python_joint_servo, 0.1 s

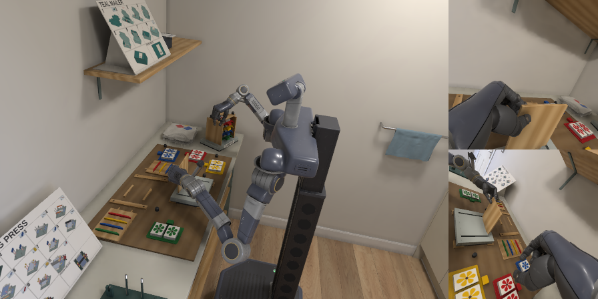R joints 88 70 -47 94 107 -94 -38, 402 -383 275, 18 18 -97, 69 68 25, 10, tips 15 29 125, 15 64 125, 6 43 75, -10 40 66, -21 39 60. L joints 58 34 -84 109 54 -31 43, 497 -7 174, 12 -88 -45, -96 1 -28, 0, tips 16 -40 123, 21 -56 127, 3 -53 124, -11 -49 121, -27 -50 110. Torso joints 539. Base. Camera 108 1253 1024, 13 -87 -48, -98 -20 9
right.servo_j([1.533, 1.221, -0.829, 1.648, 1.872, -1.640, -0.662])
right.gripper.move(0.010)
right.move_thumb(0.015, 0.029, 0.125)
right.move_index(0.015, 0.064, 0.125)
right.move_middle(0.006, 0.043, 0.075)
right.move_ring(-0.010, 0.040, 0.066)
right.move_little(-0.021, 0.039, 0.060)
left.servo_j([1.021, 0.601, -1.459, 1.900, 0.946, -0.547, 0.744])
left.gripper.move(0.000)
left.move_thumb(0.016, -0.040, 0.123)
left.move_index(0.021, -0.056, 0.127)
left.move_middle(0.003, -0.053, 0.124)
left.move_ring(-0.011, -0.049, 0.121)
left.move_little(-0.027, -0.050, 0.110)
torso.move(0.539)
base.move(0.000, 0.000, 0.000)

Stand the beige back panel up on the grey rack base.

right.move_thumb(0.015, 0.029, 0.124)
right.move_index(0.016, 0.064, 0.126)
right.move_ring(-0.010, 0.040, 0.067)
left.servo_j([1.021, 0.594, -1.466, 1.896, 0.934, -0.543, 0.736])
left.move_thumb(0.013, -0.077, 0.102)
left.move_index(0.017, -0.020, 0.106)
left.move_middle(0.004, -0.045, 0.120)
left.move_ring(-0.011, -0.043, 0.117)
